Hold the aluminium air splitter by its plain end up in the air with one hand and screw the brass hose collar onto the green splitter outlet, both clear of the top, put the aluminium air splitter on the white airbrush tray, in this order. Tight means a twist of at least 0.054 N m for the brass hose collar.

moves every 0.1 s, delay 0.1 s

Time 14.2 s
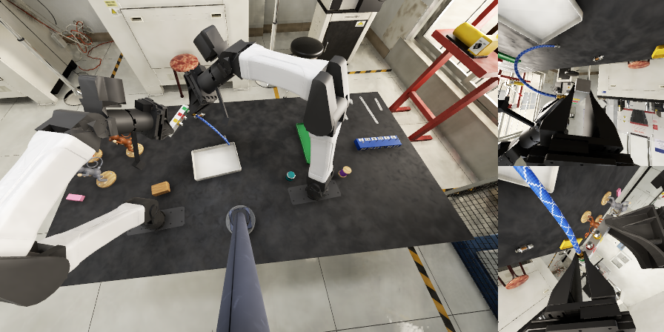C563 R449602356415552491469436429011 L434606340539561569413501549022

R495497499475497514500
R497497499475498514500
R498496499475498513500
R500496499476498513500
R502496498478498511500
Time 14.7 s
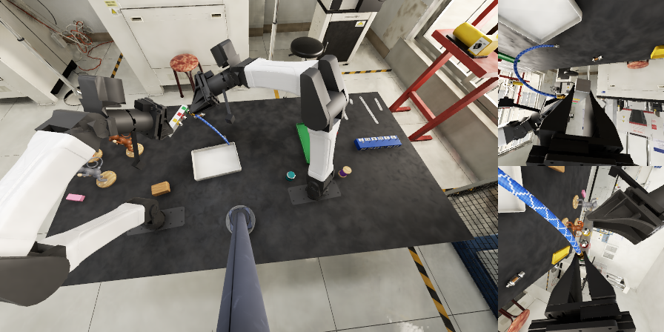C563 R449602356407523471489409461011 L434606340539561569412501548022

R503496497483498508500
R503496496488498506500 L503489505506502499500
R502497496493498503500
hold
hold
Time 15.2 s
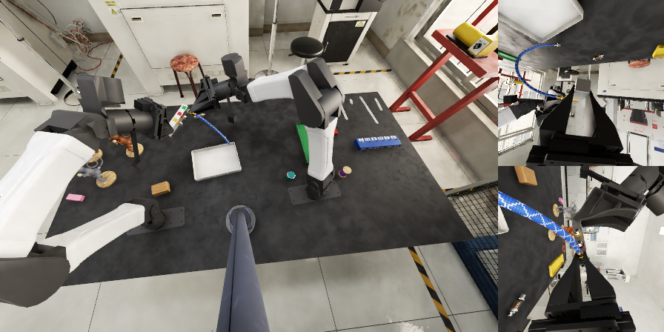C563 R450601355406510467498403476011 L434605340540560569413502549022

R502500498498498500519
hold
hold
hold
R500501499501500500505
